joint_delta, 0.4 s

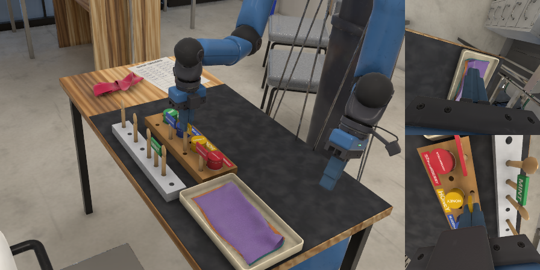R joints -21 18 90 0 -107 -66, 509 -47 131, 0 0 -100, 100 -5 0, 5. L joints 33 -7 127 10 -98 -112, 412 384 188, 40 6 -91, 90 12 41, 0. Torso joints 687. Base. Camera 1084 809 790, -50 -67 -56, -82 57 6

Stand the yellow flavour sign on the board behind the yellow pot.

R499499498500502501499 B500500500
